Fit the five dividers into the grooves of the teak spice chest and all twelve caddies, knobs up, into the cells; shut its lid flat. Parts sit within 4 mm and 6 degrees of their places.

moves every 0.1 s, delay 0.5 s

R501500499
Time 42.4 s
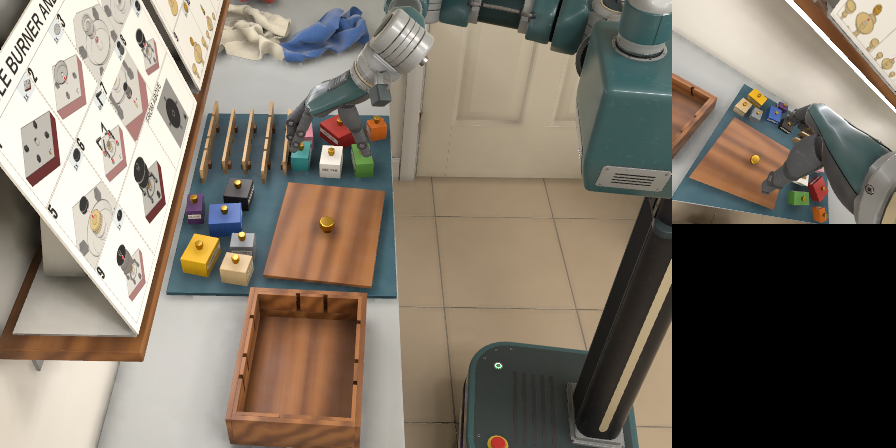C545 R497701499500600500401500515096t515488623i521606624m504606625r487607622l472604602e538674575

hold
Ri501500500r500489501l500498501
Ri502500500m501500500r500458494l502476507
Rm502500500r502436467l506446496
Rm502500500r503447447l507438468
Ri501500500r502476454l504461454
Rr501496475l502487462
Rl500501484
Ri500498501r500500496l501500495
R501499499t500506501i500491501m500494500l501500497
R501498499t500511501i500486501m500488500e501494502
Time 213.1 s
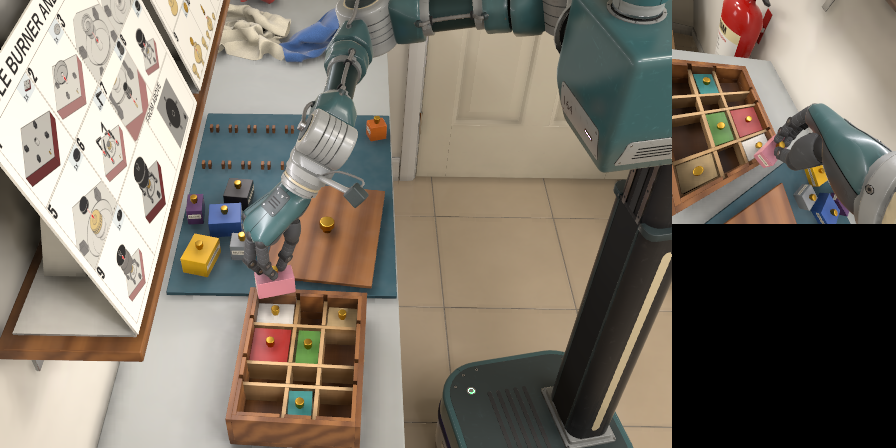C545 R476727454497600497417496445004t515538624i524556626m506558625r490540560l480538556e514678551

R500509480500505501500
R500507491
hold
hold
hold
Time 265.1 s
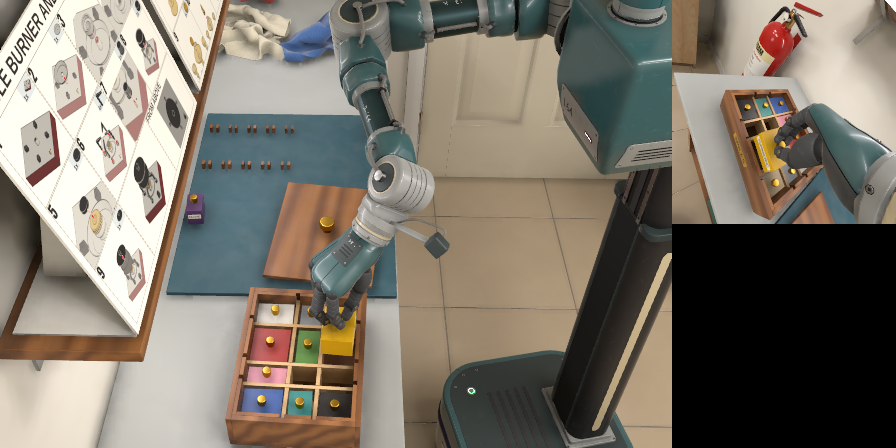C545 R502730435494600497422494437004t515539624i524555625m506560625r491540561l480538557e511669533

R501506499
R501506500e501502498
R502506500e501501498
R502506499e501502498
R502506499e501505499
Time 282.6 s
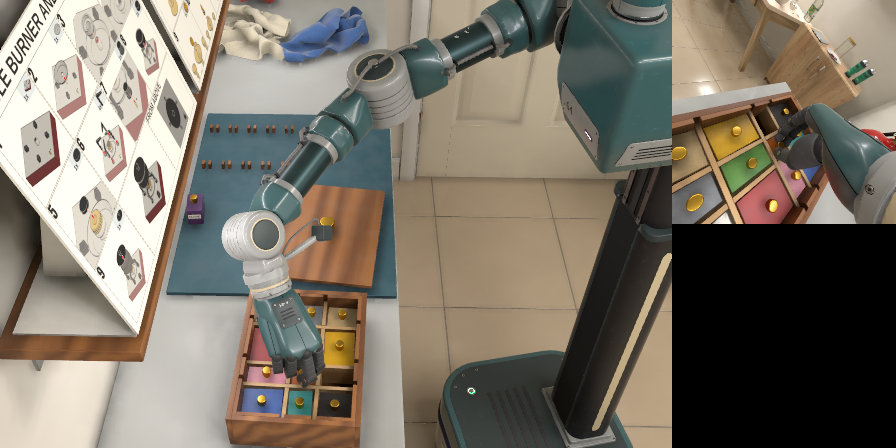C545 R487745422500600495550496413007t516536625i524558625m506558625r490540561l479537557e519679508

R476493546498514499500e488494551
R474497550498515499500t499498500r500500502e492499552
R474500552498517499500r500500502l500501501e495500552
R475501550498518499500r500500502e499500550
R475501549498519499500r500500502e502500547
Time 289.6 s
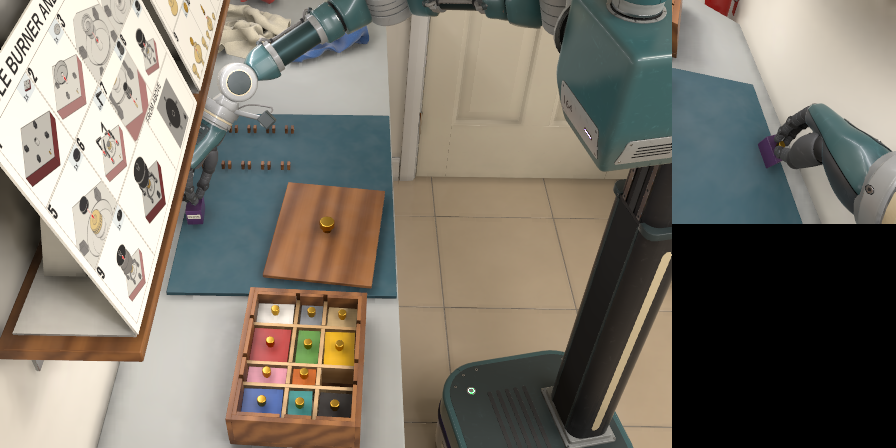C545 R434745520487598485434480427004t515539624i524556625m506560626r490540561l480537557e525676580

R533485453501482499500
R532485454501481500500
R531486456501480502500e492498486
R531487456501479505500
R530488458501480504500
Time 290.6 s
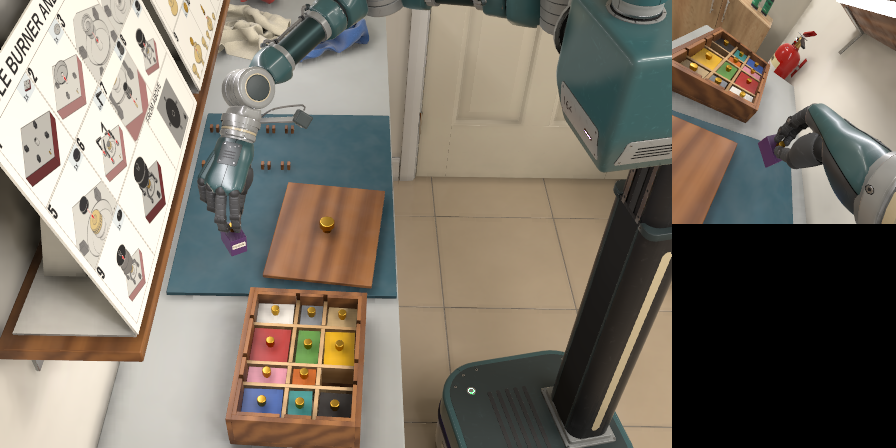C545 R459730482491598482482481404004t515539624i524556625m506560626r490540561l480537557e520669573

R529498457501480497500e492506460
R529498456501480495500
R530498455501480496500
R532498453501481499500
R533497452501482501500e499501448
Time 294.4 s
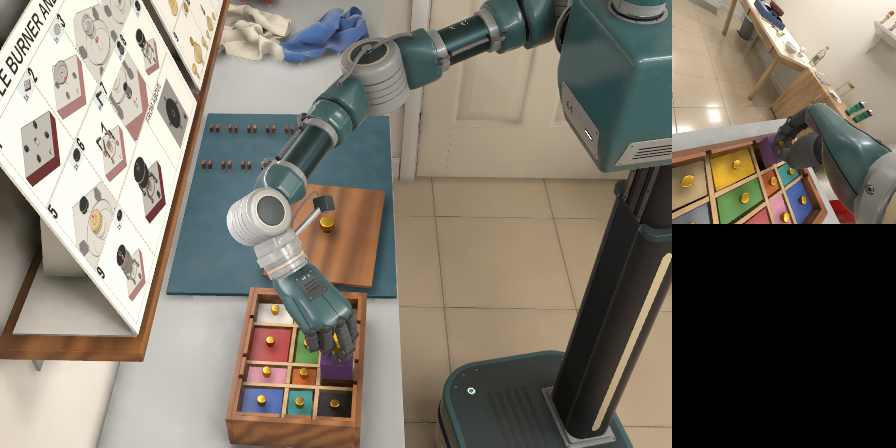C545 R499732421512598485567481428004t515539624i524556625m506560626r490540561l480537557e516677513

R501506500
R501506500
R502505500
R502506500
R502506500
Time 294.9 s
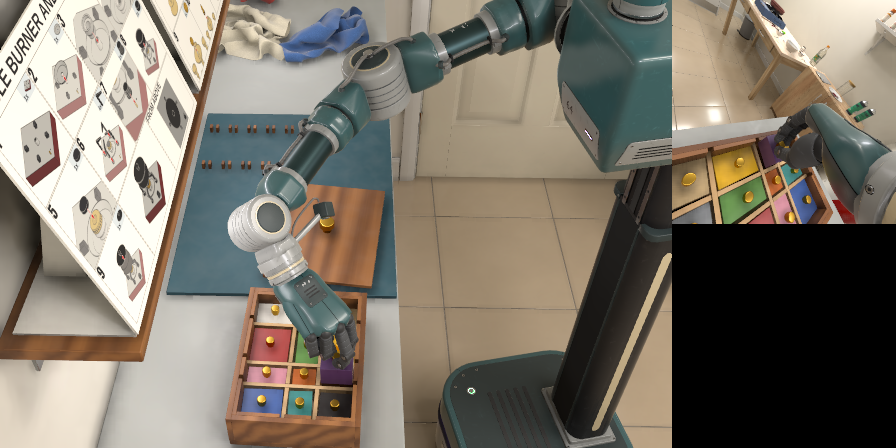C545 R499735422512598485567481428004t515539624i524556625m506560626r490540561l480537557e517679512

R501506500
R501505500
R501505500
R502506500
R501506500
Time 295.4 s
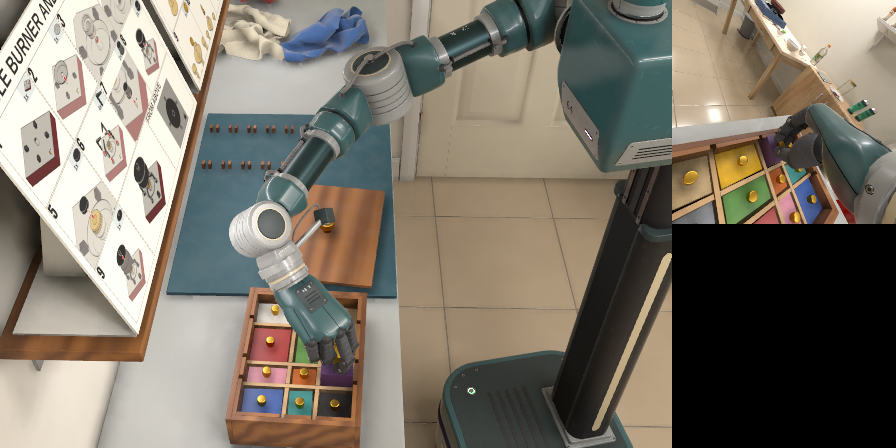C545 R499738422512598485567481428004t515539624i524556625m506560626r490540561l480537557e518681511

R501506501
R501505501
R502505500
R502505500e501500495
R502506500
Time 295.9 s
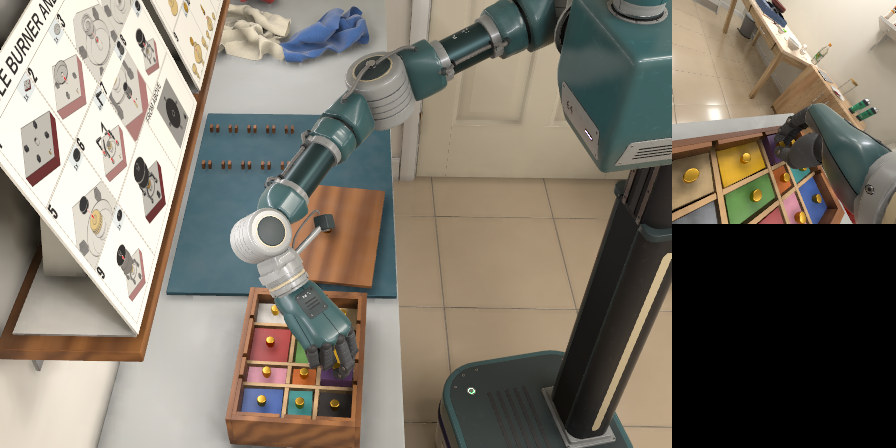C545 R499741421512598485567481428004t515539624i524556625m506560626r490540561l480537557e519682510

R501504500
hold
hold
Rt500509497l500499501
R501498500t500504499i500498500m500497499
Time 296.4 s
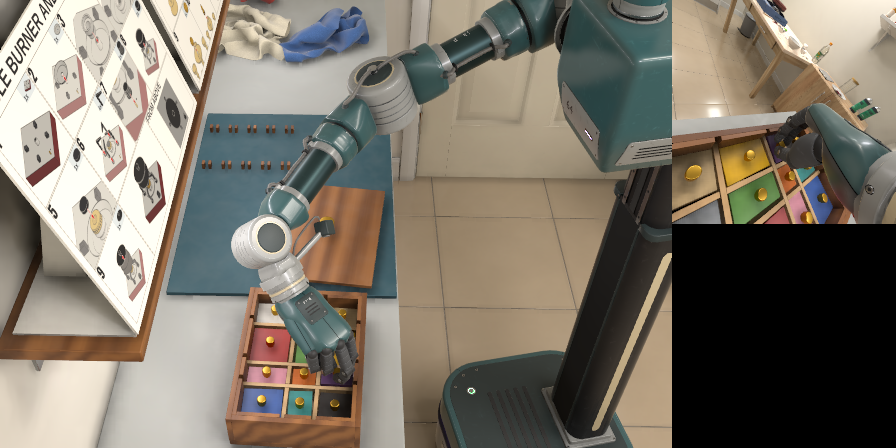C545 R499745422512598485567481428004t515539624i524556625m506560626r490540561l480537557e519684509

R501496500t500499500i500501500m500501500l500501500
R501493500t500499500l500501499
R502485501t500499500i500502500m500502500
R501477503t500498500i500503500m500502500l501500500
R500476516500502501500t500496500i500504500m500504500
R499481532501505501500t500489500i500510500m500508500r500500502l500500501e485488546
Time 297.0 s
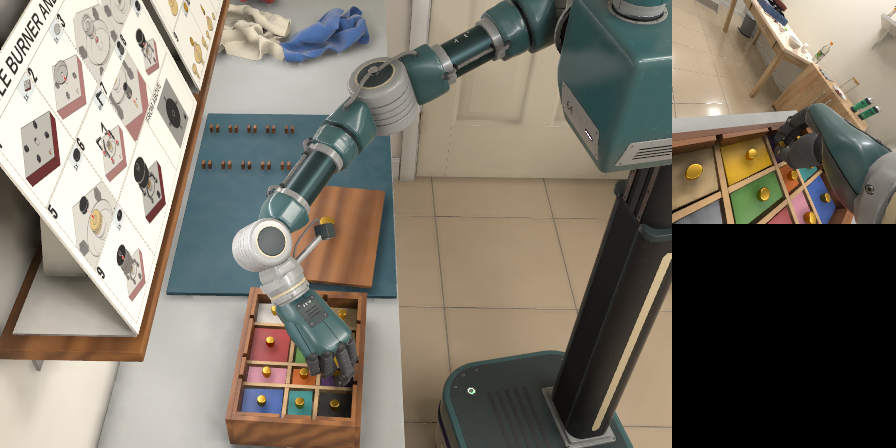C545 R499745421512598485567481428005t515539624i524556625m506560626r490540561l480537557e520684509

R499490546502508501500t500485499i500514500m500512499l500501502e486490560
R499497552502510501500i500510500m500508499l499501502e491492564
R500502555503511502500t500493500r500500502l500501502e496495563
R499502555503512502500r500500502e501493562
R499502553503513501500r500500502e505491558
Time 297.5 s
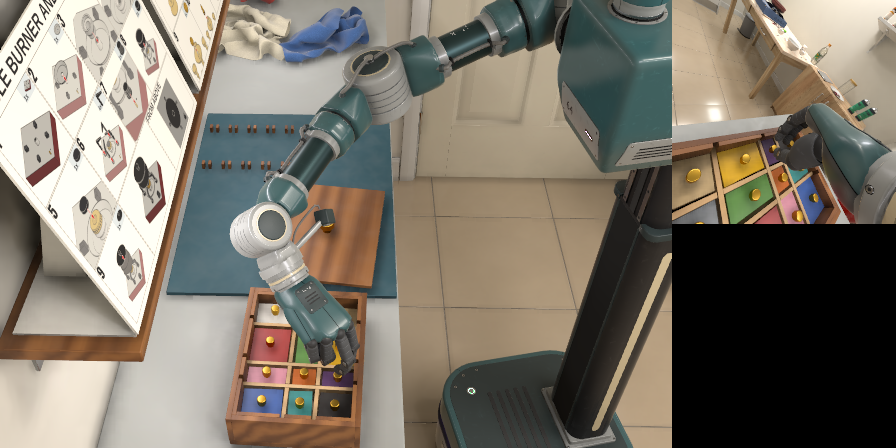C545 R499737425510598485566482427013t515534625i524561625m506564626r490540561l480537557e515679520

R499503553503513501500r500500502
R499503553504513501500
R499503553504513501500
R499503553504513501500e517488547
R499503553504513501500
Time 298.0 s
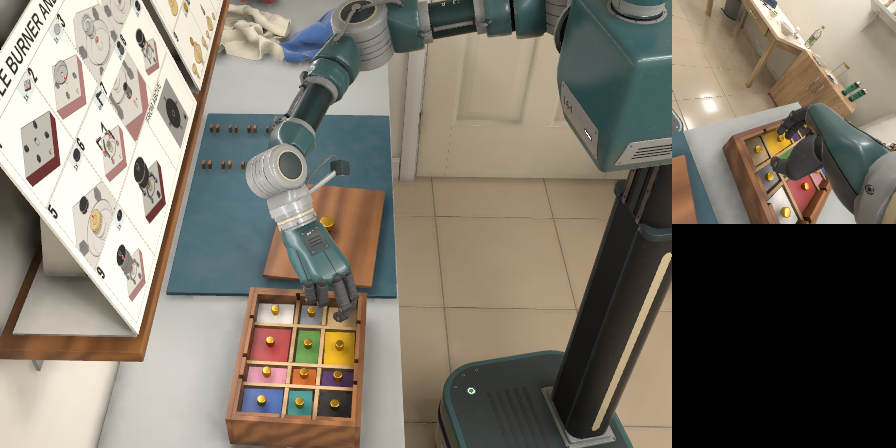C545 R498736452505599488551487415037t515521625i524572625m506573625r490540564l479538559e514675552

R498503553504512501500
R499504552503511500500
R499506549503509500500e523496533
R499508542503508500500e521495528
R499512530502505500500
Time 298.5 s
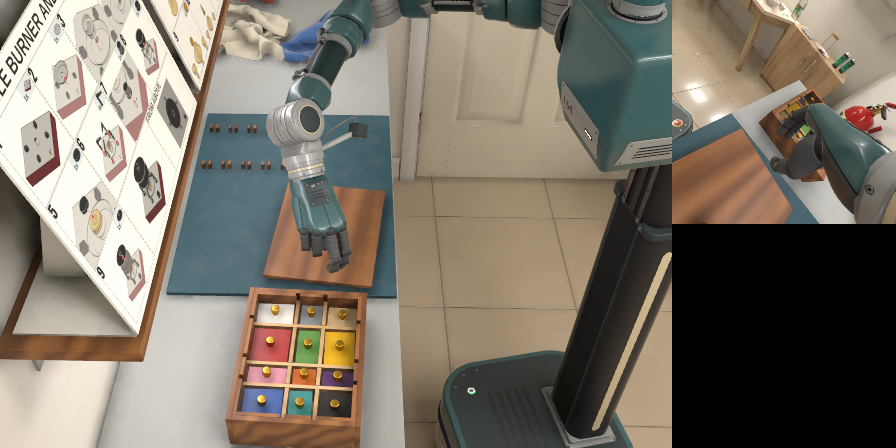C545 R497738479501600493531493405037t515521625i524572625m506573625r491540565l479539559e522669577

R500514517501503500500
R500510507501502500500
hold
hold
R502499499
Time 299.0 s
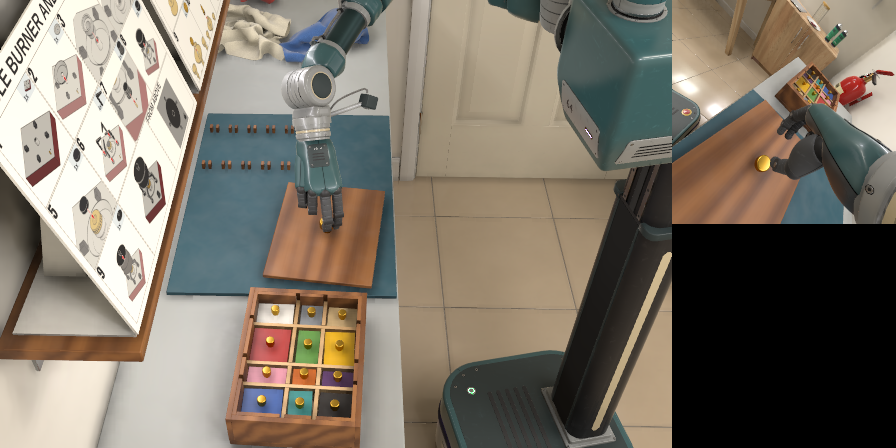C545 R495740502499600497515497401037t515521625i524572625m506573625r491540565l479539559e531667592

hold
hold
hold
hold
hold
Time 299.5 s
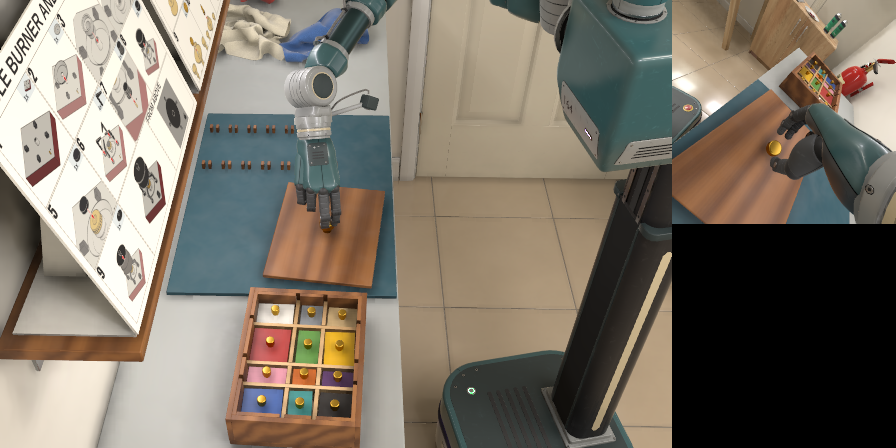C545 R495744507499600498512498401037t515521625i524572625m506573625r491540565l479539559e534668594

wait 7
R501506498t500506500i500495500m500495500
R501512498
R501515499t500506500m500495500
R501513499t500505500i499495500m500495500
R501508499t500505500i500495500m500495500
Rt500505500m500495500
Rt500500499m501500500
Rt501511497i499496499m500496498r500501499l500501499
Rt502522493i498491497m500491496r500500498l500500498
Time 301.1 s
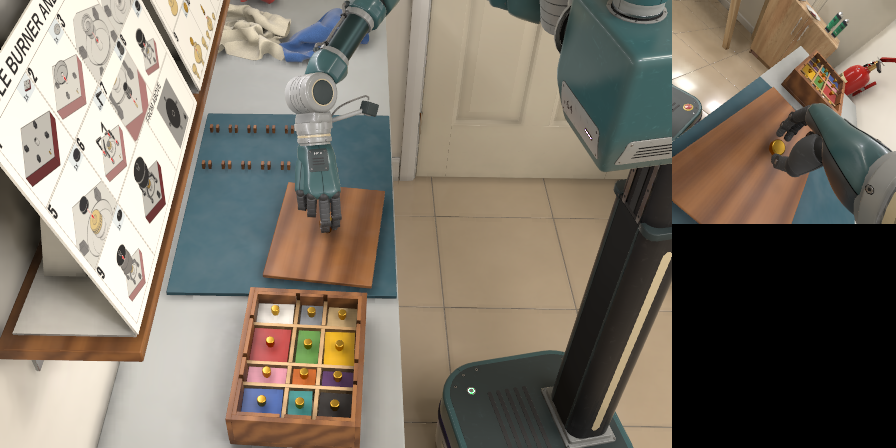C545 R495748507499600498512498401027t515526625i524568625m506568625r491540565l479539559e533670593

Rt503530489i497487495m499486494r500500497l501500497
Rt503528489r500500497l501500497
Rt503528489i498486495r500500497
Rr500500497l500500497
Rl502498501
hold
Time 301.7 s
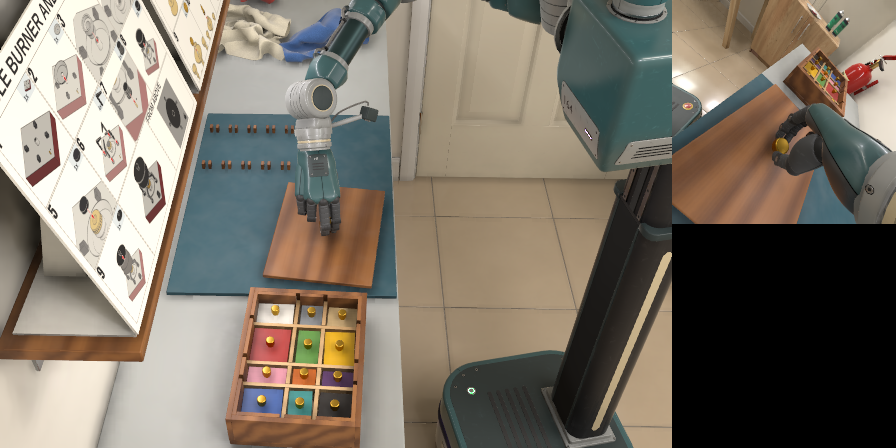C545 R495750507499600498512498401019t515530624i524563625m506565625r491540564l479539558e533671593

hold
Rl501499503
Rl501499503
hold
hold
hold
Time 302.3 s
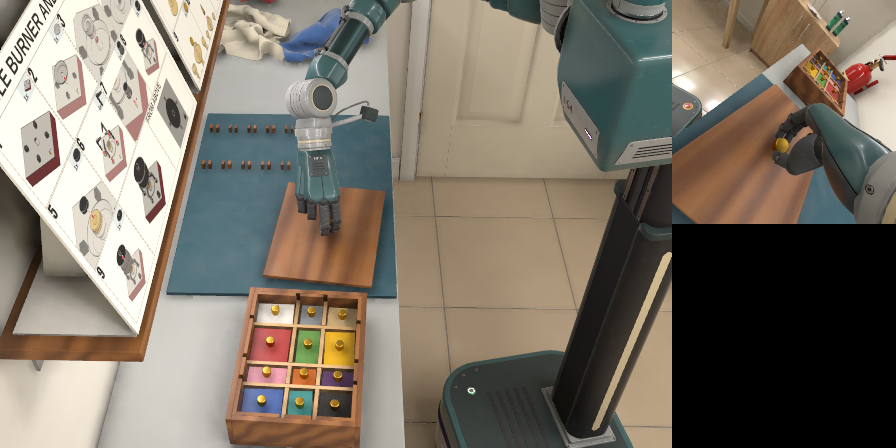C545 R495750507499600498511499401018t515531624i524563625m506564625r491540560l481537557e533671593

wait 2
R501489498
R501478495
R499465486e496484499
R499459476500499501500e489483490
R497462462500498500500e481485479
R496472451500498500500e475490468
R494484443e472495459
R495491440500499500500e473499454
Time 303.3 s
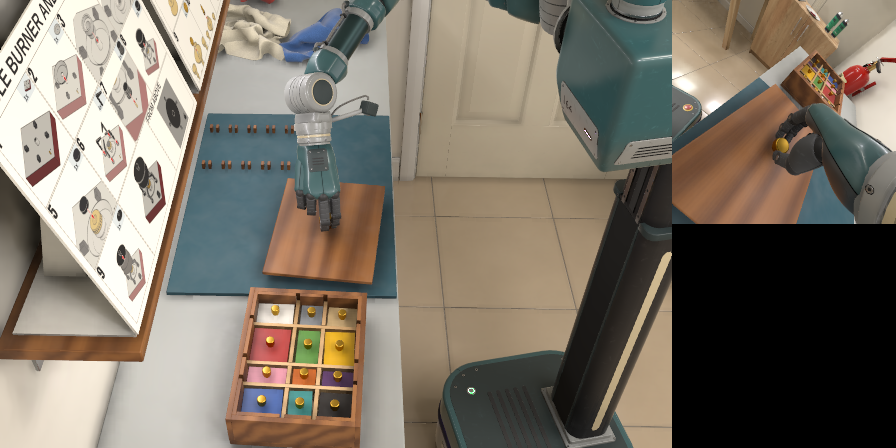C545 R495744505499600498511498401018t515531624i524563625m506565625r491540560l481536559e532668593

R495495440500498500500e476504451
R495496440e479503449
R495495440499498501500e482503447
R495495440e486502447
R495495440500499501500e489503443
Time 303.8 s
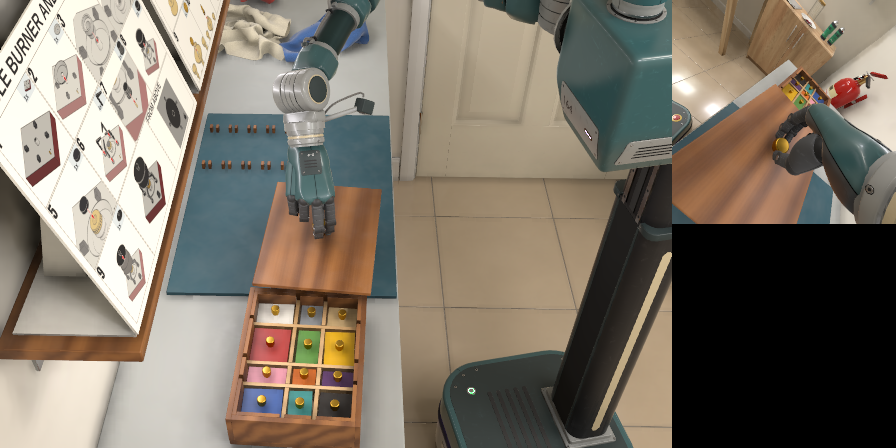C545 R492732484500600499514499401018t515531624i524563625m506565625r491540560l481536559e523664581

R495495441500499501500e493505442
R496497446e497507446
R496499453499499501500e501507453
R497505466e503509464
R499507478e503508475
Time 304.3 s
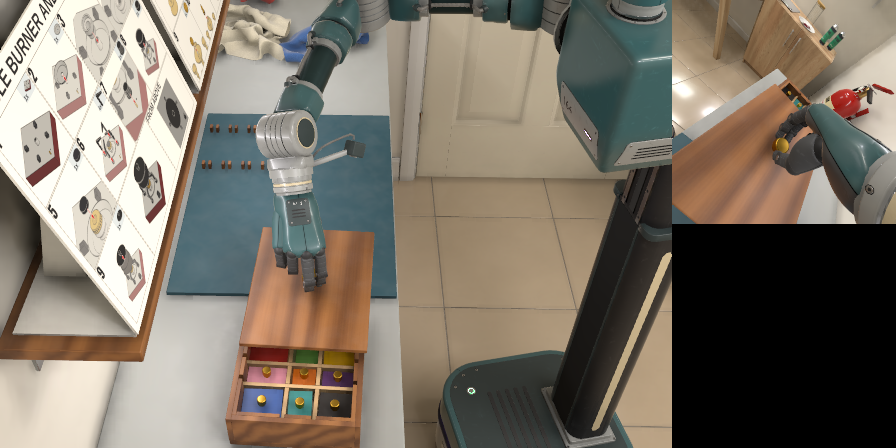C545 R489730451500600499517499401018t515531624i524563625m506565625r491540560l481536559e512665549

R500506491e502506488
Re501504495
hold
hold
hold
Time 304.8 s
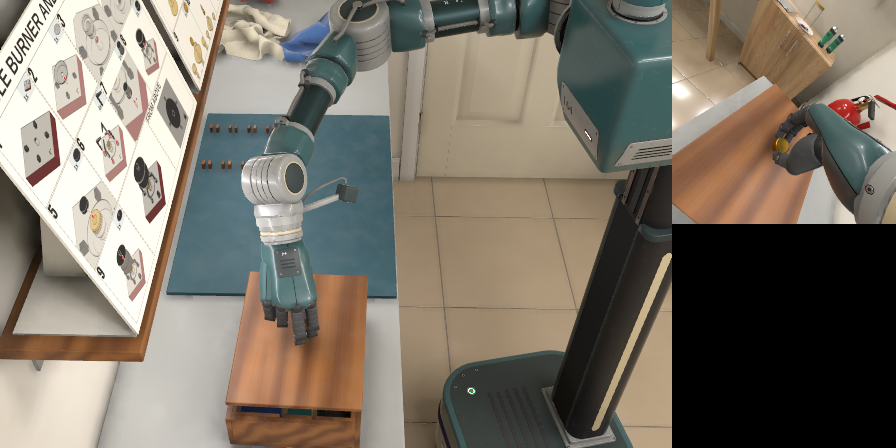C545 R487732430500600498519498402018t515531624i524563625m506565625r491540560l481536559e511668528

hold
hold
hold
hold
hold
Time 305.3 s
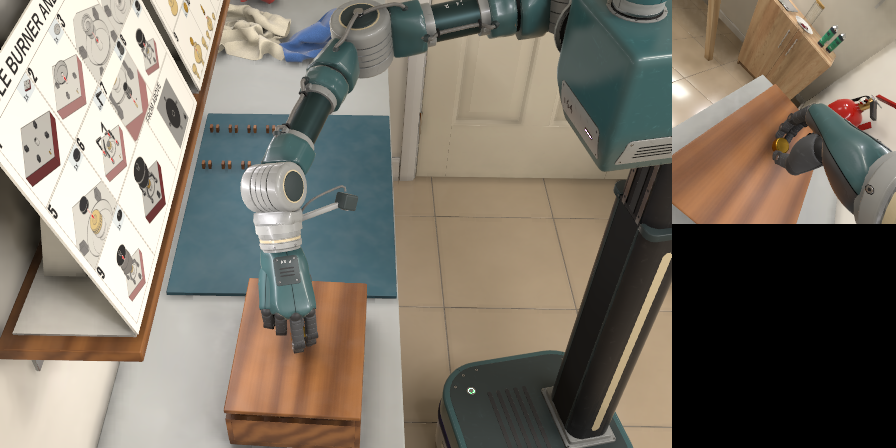C545 R486732429499600498519498402018t515531624i524563625m506565625r491540560l481536559e512669527

R502499499
R501501500
R501503501
R501504501500500499500
R501503501
R502503500
R502502500
R502503500
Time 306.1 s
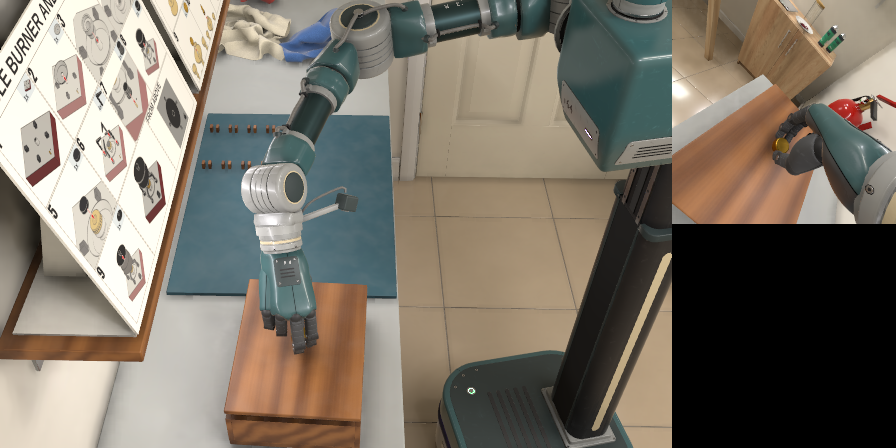C545 R486733429499600498519498402018t515531624i524563625m506565625r491540560l481536559e512669527

R501504500
R501505500
R501503500
hold
hold
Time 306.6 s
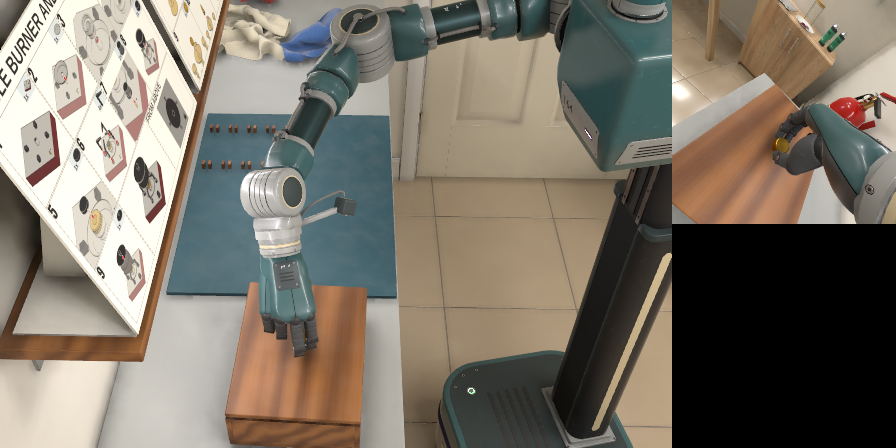C545 R486735430500600498519498402018t515531624i524563625m506565625r491540560l481536559e512671527

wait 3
R501503500t501514496i499493498m500493498l500499501
Rt500501500i500499500m500499500l500501500
R501500500t500499500i500501500m500501500l500501500
R501497500t500499500i500502500m500502500l500501500
R501488500t500499500i500502500m500502500e498491500
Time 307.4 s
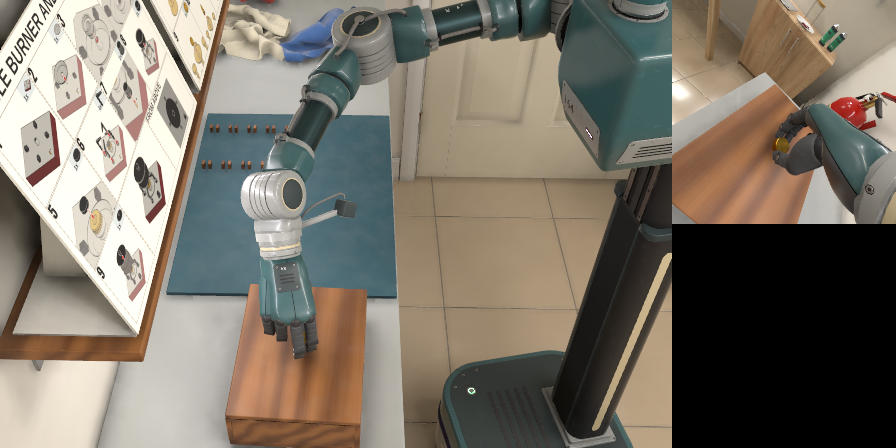C545 R486736430500600498519498402019t515530624i525563625m506565625r491540560l480536559e512672527

R502478500t500498500i500502500m500502500e497485502
R504465502t500491500i499508500m500508500r500500502l500501500e496477506
R507458507t500488500i499511500m500510500
R512455518m500508500
R519458528t500495500r499500502l500501500
R522464534l500501500
R522470533r500500502l500501500e503478539
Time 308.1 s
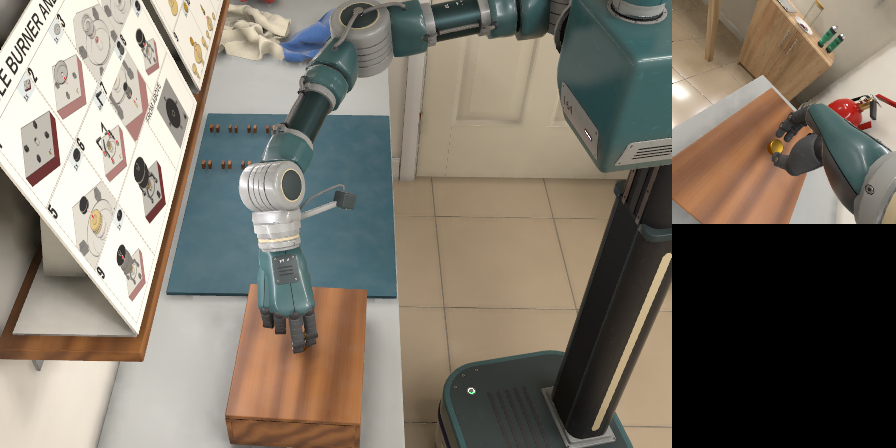C545 R486731430500600498519498402025t515528625i525566625m506568625r491540560l480536559e512669528

R519478527r500500502
R515484520r500500502l500501501
R509491510r500500502
hold
hold
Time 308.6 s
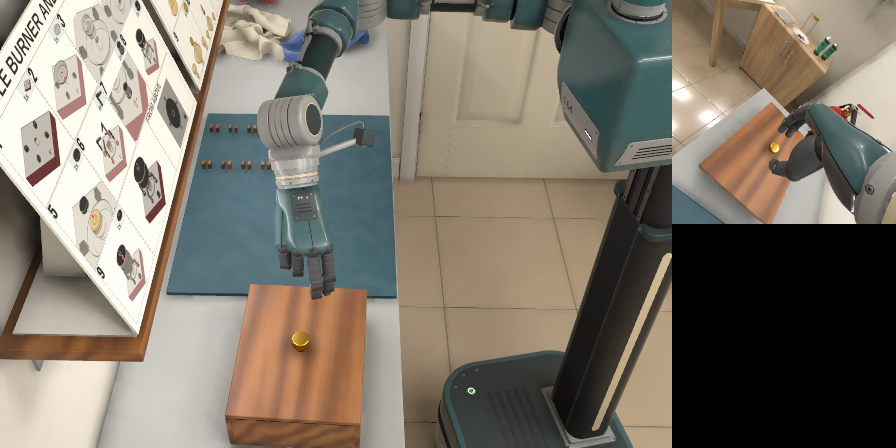C545 R495709443499600497518498402045t515517625i524577625m506577626r490540563l479538559e511654546

R501501499
hold
hold
hold
hold
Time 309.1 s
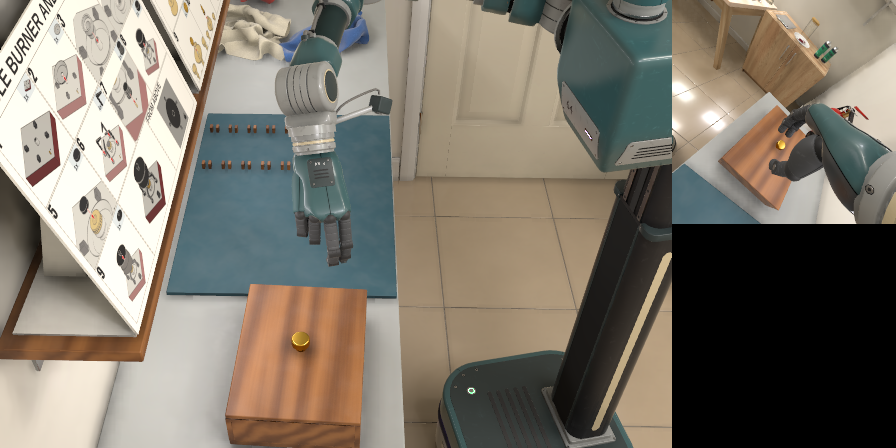C545 R499705449500600498519498402046t515517625i524577625m506577626r490540566l479539560e512650552

hold
hold
hold
hold
hold
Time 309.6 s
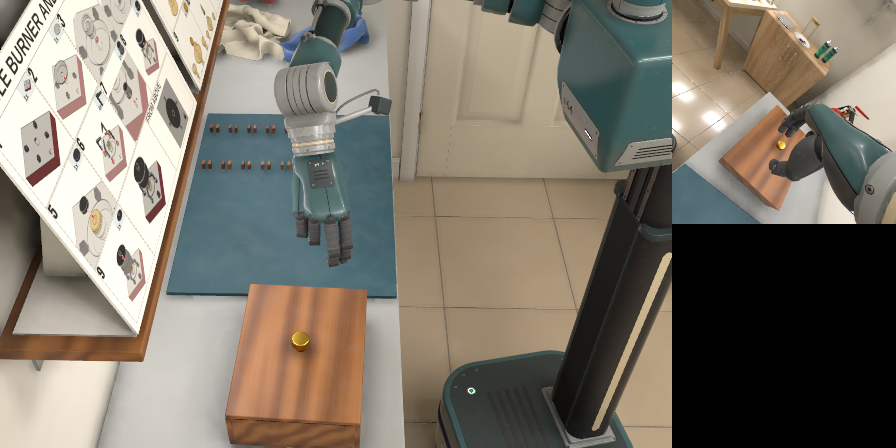C545 R499705449500600498519498402046t515517625i524577625m506577626r490540566l479539560e512650552

hold
hold
hold
hold
hold
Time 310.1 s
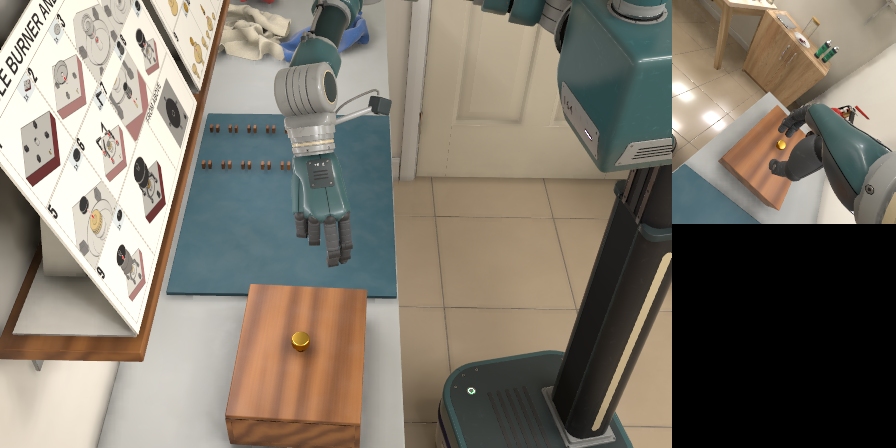C545 R499705449500600498519498402046t515517625i524577625m506577626r490540566l479539560e512650552

done
